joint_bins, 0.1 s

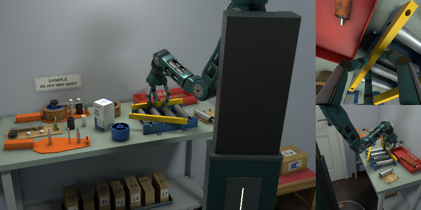R joints -43 20 92 -14 -77 -159, 432 298 70, -2 -1 -100, -93 -35 2, 36, tips 0 -7 151, 31 18 154, -31 18 154. Torso joints 824. Base. Camera -1199 275 743, 92 1 -39, 2 -100 1

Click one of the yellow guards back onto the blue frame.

128 128 130 128 126 128 37 128 128 128 128 128 128 128 128 128 128 128 128 128
